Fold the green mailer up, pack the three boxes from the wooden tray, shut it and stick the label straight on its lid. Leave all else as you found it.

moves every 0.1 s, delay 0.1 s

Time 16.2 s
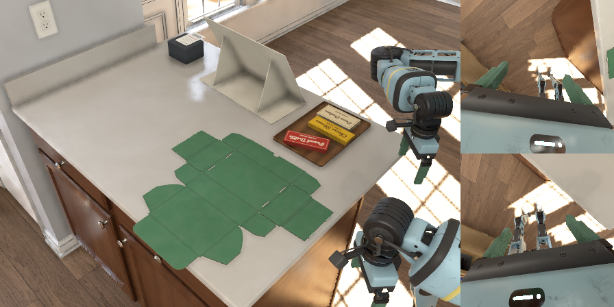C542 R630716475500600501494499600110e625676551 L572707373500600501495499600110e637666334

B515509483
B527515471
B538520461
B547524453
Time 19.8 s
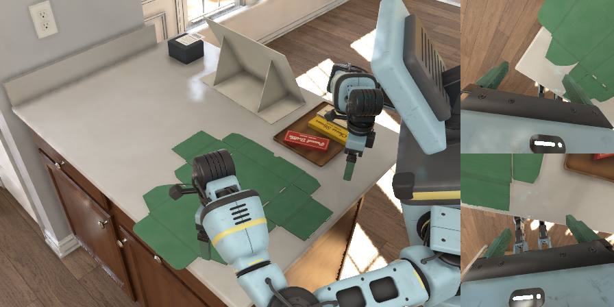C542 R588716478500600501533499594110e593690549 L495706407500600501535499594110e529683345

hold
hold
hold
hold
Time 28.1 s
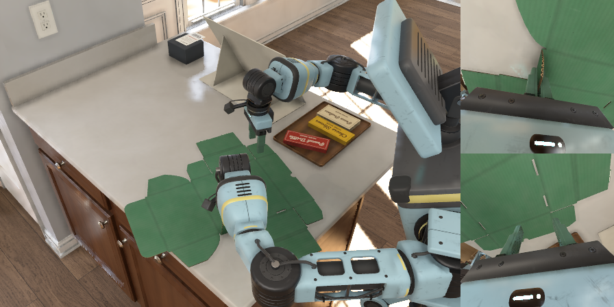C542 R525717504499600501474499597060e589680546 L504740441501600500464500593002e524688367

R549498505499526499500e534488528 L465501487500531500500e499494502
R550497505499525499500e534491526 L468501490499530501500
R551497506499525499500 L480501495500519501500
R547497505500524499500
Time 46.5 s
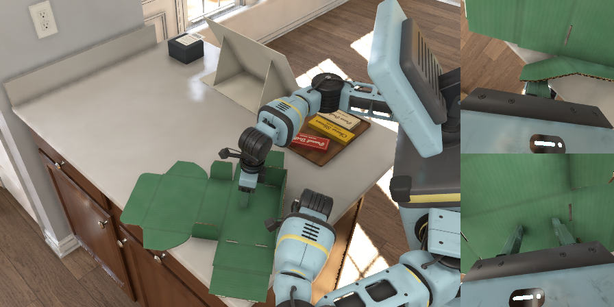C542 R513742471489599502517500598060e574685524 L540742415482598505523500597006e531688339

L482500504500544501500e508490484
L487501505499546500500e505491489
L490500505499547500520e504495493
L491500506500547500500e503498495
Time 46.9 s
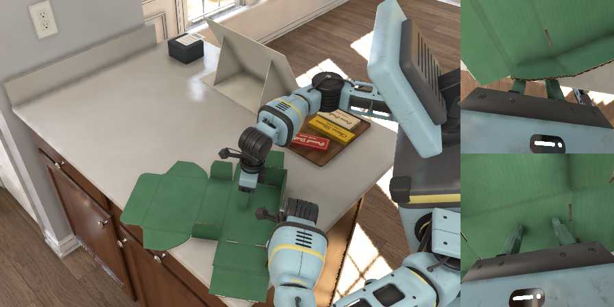C542 R513742471489599502517500598060e574684524 L533742416488598515578500563042e534684331

L492500506500547500519
L493500508500545500500
L493500513500542500493
L494501521500526500500
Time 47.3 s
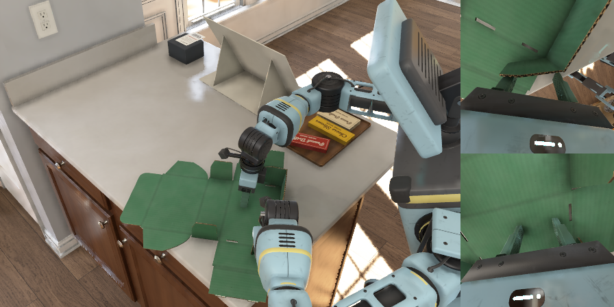C542 R513742471489599502517500598060e574684524 L530742419501598521600500499067e534684331

L494501527500510500493
L499500529e488498528
L505500528500500500484e490497527
R500509499 L509500526
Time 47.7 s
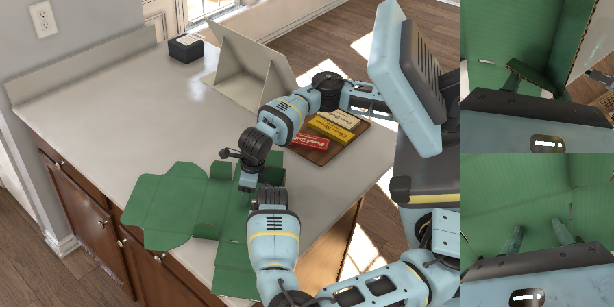C542 R513742471490599502517500599059e574684524 L529742430504598520598499483048e530684341

L509501523500499501482
L508501513
L504500505501500501474
L503501500
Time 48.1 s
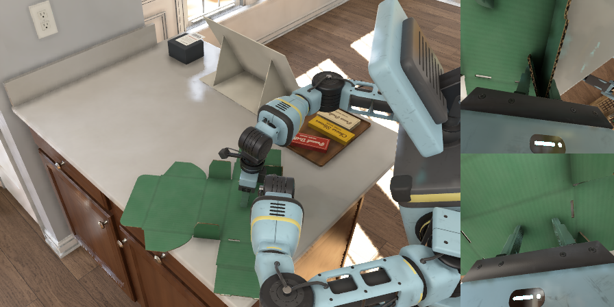C542 R513742471490599502517500598060e575684524 L534742437504598519599500483018e527684350

L499501500
hold
L498501500500500500530
L496500500
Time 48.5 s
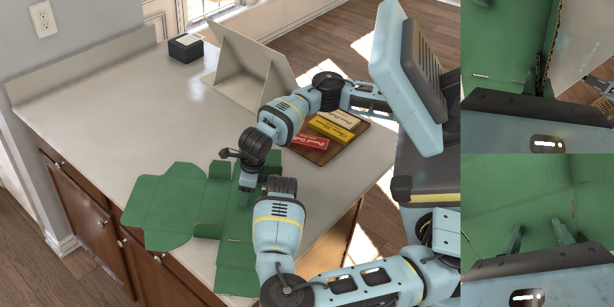C542 R513742471489599502517500598060e574684524 L534742437503598520599500484011e527684349

L493499499500501500540
L488499489
L485499477500500500510
L487498467
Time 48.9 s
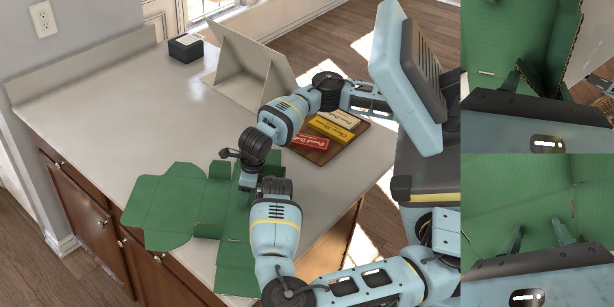C542 R513742471490599502517500598060e574684524 L531742434503598520599500483058e527684348

L491496464500500500478
L487485468500497499500e513490471
L480472476498492498500
L472470488495479497500
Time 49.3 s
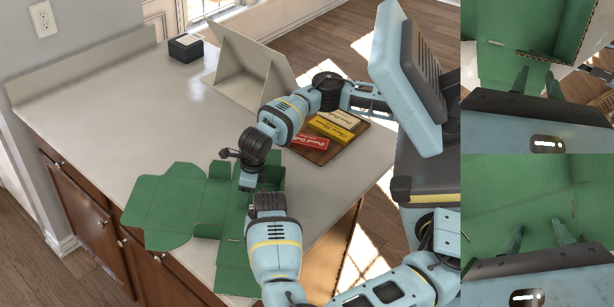C542 R513742471490599502517500598060e574684524 L525737420503598520599499487035e533682334

L466476499492464495500
L462484508491457493500e487485531
L460488513491456493500
L460490514491457494500
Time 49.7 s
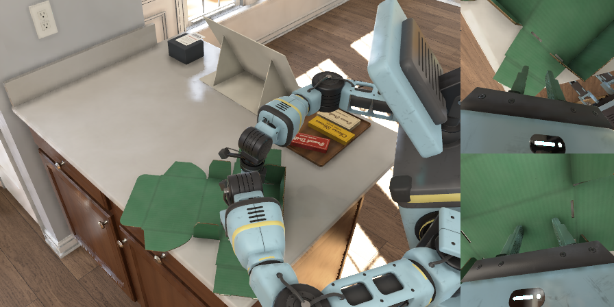C542 R513742471490599502517500598060e574684524 L510727421504599510591492540035e531676339

L460491514490457494500
L461492514491457494500e491490544
L462493516491458494500
L465496518493467495500
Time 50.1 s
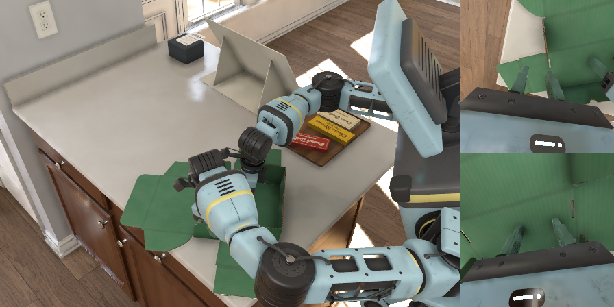C542 R513742471490599502517500598060e574684524 L493722427511599500547495588035e526672357

L469502520495478497500
L474504518497486499500
L485503511498493500500
hold
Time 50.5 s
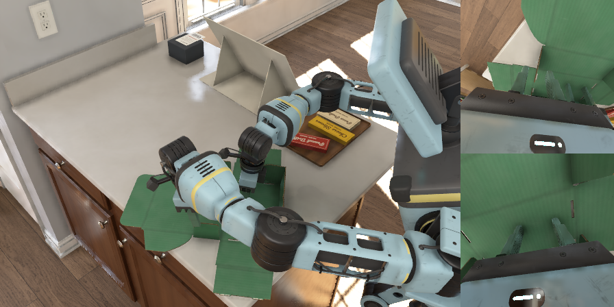C542 R513742471490599502517500598060e574684524 L481722435516599497517500599035e525672379

hold
hold
hold
hold
L498502500
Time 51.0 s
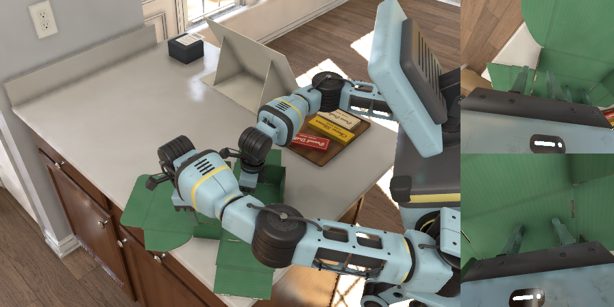C542 R513742471490599502517500598060e574684524 L481722435516599497517500599035e525672381

hold
hold
hold
R500512499 L499505500500498500500
R500515499 L498510500500496500500
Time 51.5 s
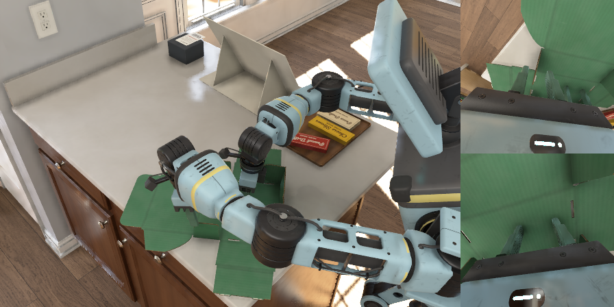C542 R513742471490599502517500598060e574684524 L481723435516599497516500599035e525672381

L499516500
L500521500500499500496
L502524500
L502522500500500500496e499507495
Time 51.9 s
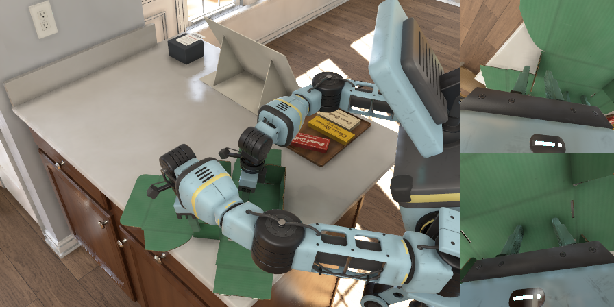C542 R513742471489599502517500598060e574684524 L481730435516599498513500599031e525676380

L501513500
L499505501501500500496
hold
L499501500500500499496
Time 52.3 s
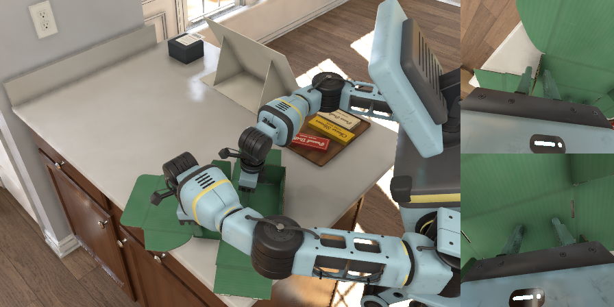C542 R513742471490599502517500598060e574684524 L482735435515599498513500599023e524678378

L499501500
L498501501500500500496
hold
L498501500500500500496
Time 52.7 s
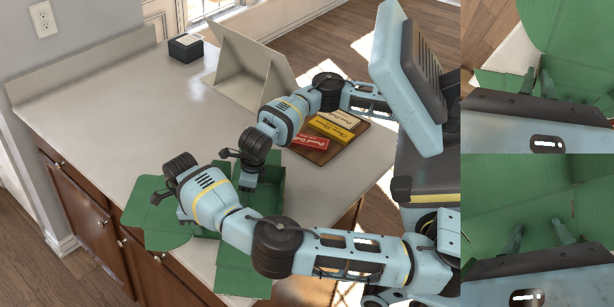C542 R513742471489599502517500598060e574684524 L482735435516599498513500599015e524678379

hold
L498501500500500500497
hold
L499501500500500500497
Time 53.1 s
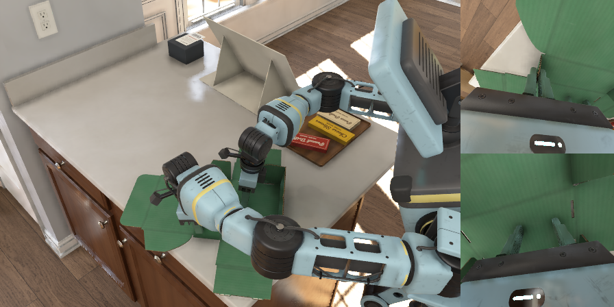C542 R513742471489599502517500598060e574684524 L482735435516599498513500599006e524678379

hold
L498501498499500499500
hold
L499500498499500501500
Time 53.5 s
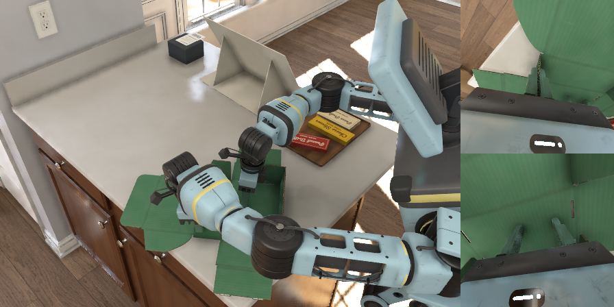C542 R513742471490599502517500598060e574684524 L482735436516599499513499599003e524678379

L504495497500500507506
L509490497501500513500
L515487497501500516500
L519487496501500518500
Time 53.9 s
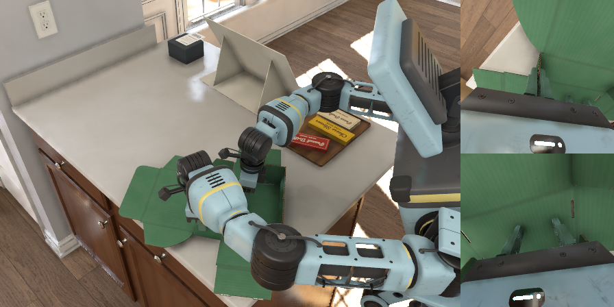C542 R513742471490599502517500599060e574684524 L485732435501600500513499599003e524675371

R500515500 L522489497502500520500e505484469
L526492497503500521500e506485472
L528496497503501520500e506488479
L528502497502501520500
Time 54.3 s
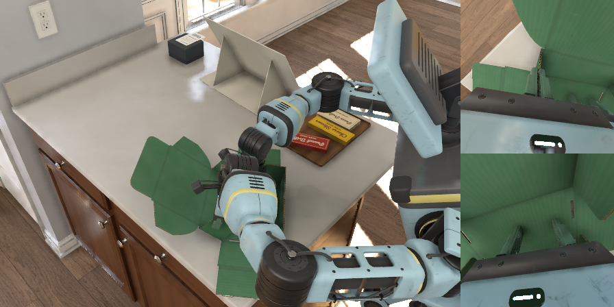C542 R513742471490599502516500599060e574684524 L495729433469595504513500599003e526669357

L527508498503501521500
L527514499502501518500
L522516499502501513500
L512511500501501506500
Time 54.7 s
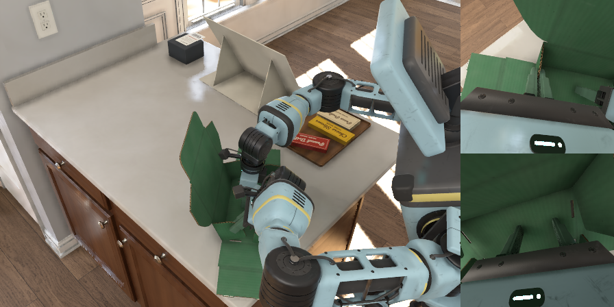C542 R513742471490599502516500599060e575684524 L506731432442581507513500599003e527669353

hold
hold
L504506501501501507490
R500512501500501500493 L506509501502501514500e497507511
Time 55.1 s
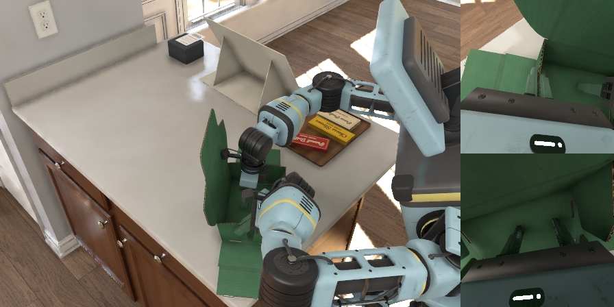C542 R513742471490599502516500599060e575684524 L507733432437578508513500599003e527670354

R502493503 L505510502501501509500
R505471504 L502508502500501501500
R505451505 L501508501
R508450508500501500500e506472509
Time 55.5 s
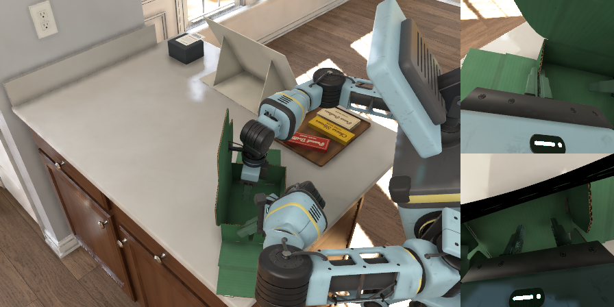C542 R515733472490599502517500599053e575681526 L509734432428569509512500599002e526672357

R511459520e511478518
R512471534500500499500e517486527
R514484544500499498500e522491532
R514492549500499497500
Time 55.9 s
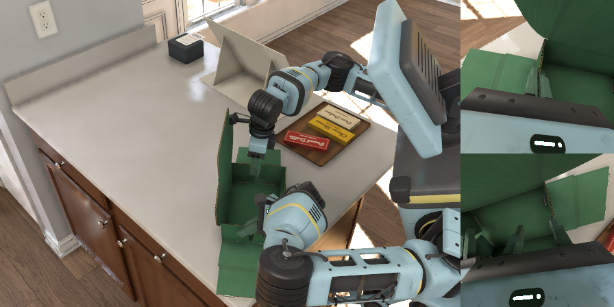C542 R520717483490599502517500599053e580672533 L509734431428569509513500599002e526672357

R512500551500499496500
R509505551500498496500
R506509552
R505513551500499497500
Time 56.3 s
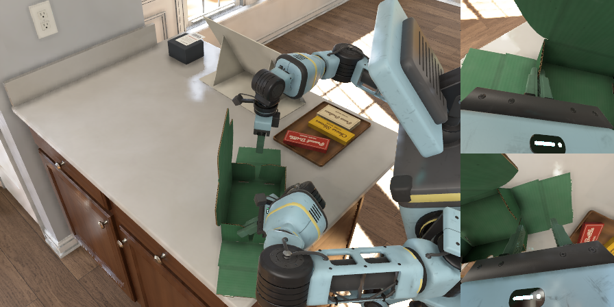C542 R525717505494600501515500599053e590673547 L509734431428569509513500599002e526672357

R504520548500499497500e517508517
R504526545501499497500e515509514
R503529544501499497500e512512511
R503531543500498497500e513513510
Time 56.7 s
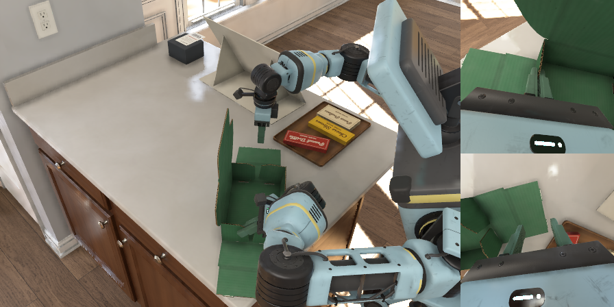C542 R527726525498600501513499599053e598677555 L509734431428569509513500599002e526672357

R503536538
R502537531
R501529517
R500516506
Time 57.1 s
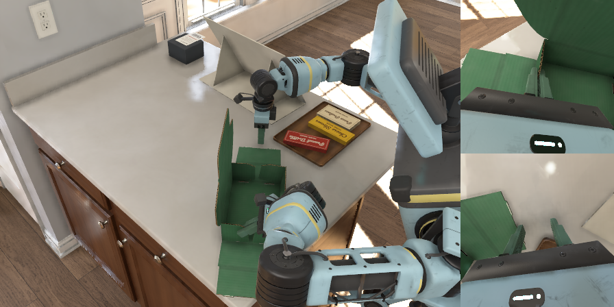C542 R528741541501600501512499599053e603683558 L509734432428569509513500599002e526672357

R499507500
hold
hold
R498503495
R496502490
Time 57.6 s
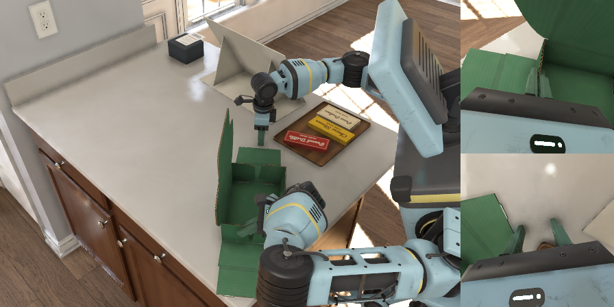C542 R528743541500600501512499599052e604685559 L509734431428569509513500599002e526672357

R495502486
R496502486
R497499490
R498496495499500500500
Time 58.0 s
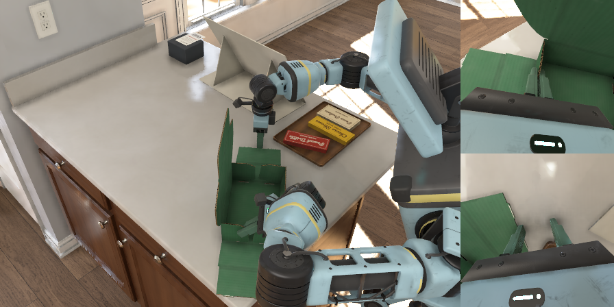C542 R527743537500600501512499599051e602685557 L509734432428569509512500599002e526672357

R498491495498500501500
R498486494498500502500
R497483491499500502500
R497483489499500503500e499489500
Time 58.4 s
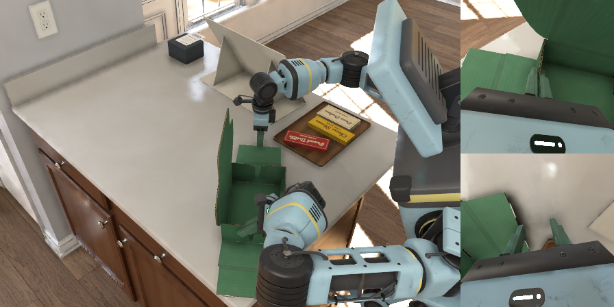C542 R527739537499600501512499599051e602684558 L509734432428569509512500599002e526672357

R496483487497499503500
R496485485494499503500
R495490481487500504500
R495494477480499505500
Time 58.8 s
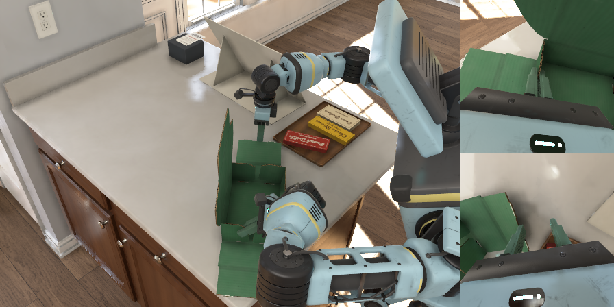C542 R527732534496600498512503599050e603681558 L509734432428569509512500599002e526672357

R495499474478499506500
R495504473479499505500
R495506477478498506500
R496507480478498507503
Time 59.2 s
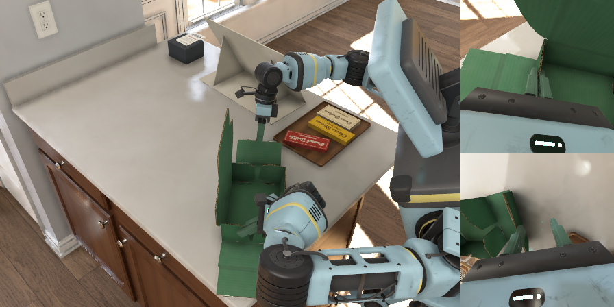C542 R525730524489594469509532594052e606686560 L509734431428569509512500599002e526672357

R497500482483498507500
R496491480489498506500
R495482474496499505500e499495500
R494477467501500504500e493488497
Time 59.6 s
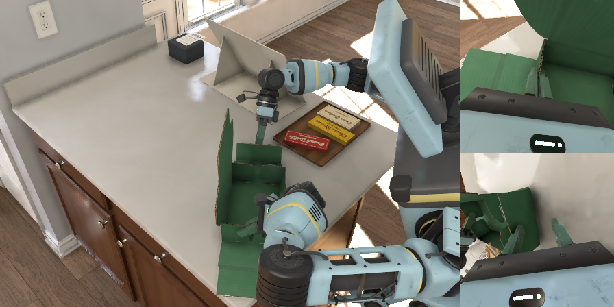C542 R524729516481582446501556583055e610692562 L509734432428569509512500599002e526672357

R494479462504501503500e487487494
R494486460506501502500e482487490
R494495462508502501500
R495500466510502502495
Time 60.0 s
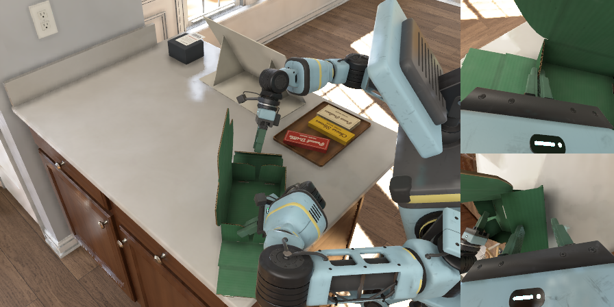C542 R522721500477584450500551586055e605687559 L509734432428569509512500599002e526672357

R496506471511502503500
R497509476512503504496
R498514484513503505500
R499517492513503505493
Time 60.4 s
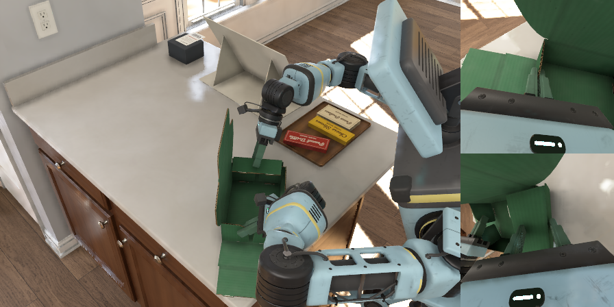C542 R521722487471589466502536593050e597683553 L509734432428569509513500599002e526672357

R500518498514504506500
R501519501515505507488e492494492
R501518503515506507500
R502518502512505506490
